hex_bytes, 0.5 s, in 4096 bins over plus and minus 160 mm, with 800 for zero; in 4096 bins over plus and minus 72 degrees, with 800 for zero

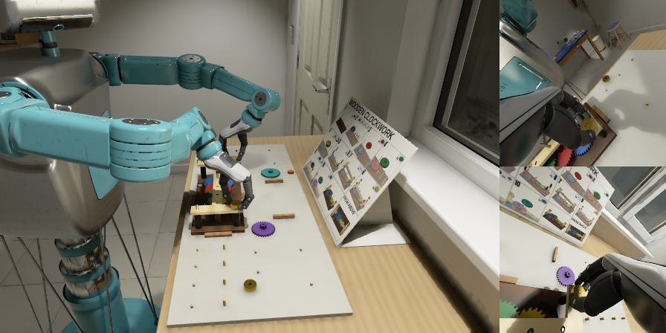R -40 471 729, 0 100 -1, 90 0 -43, 20, tips 16 29 124, 24 63 126, 6 64 125. L -58 471 998, 0 100 0, 100 0 -9, 20, tips 15 -29 124, 24 -64 126, 7 -64 125. Base. Camera 564, 0 45 89, 100 1 0

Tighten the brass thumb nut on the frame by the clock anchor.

7F480A7F57F77FC478B947F476A81D81388381F7FC8468138017FB7F4802801476B6C7F689281E80F78081B8017A780D800800800
